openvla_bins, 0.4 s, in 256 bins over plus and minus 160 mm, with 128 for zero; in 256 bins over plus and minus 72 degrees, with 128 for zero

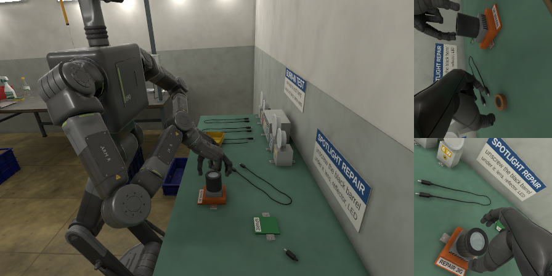R 24 123 850, 7 90 42, 100 -3 -9, 80, tips 14 -1 124, 24 93 125, 6 95 126, -10 42 61, -22 40 55. L 33 87 1070, 61 58 54, -40 -36 84, 34, tips 15 -13 124, 15 -80 126, 7 -44 75, -10 -40 66, -21 -39 59. Base. Camera 587, -6 -90 -42

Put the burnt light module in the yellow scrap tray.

128 118 95 124 126 107 216 128 128 128 128 128 128 128 128 128 128 127 131 128 128 130 128 128 128 128 128 128 90 128 128 128 128 128 128 128 128 128 128 128 128 128 128 128 128 128 128
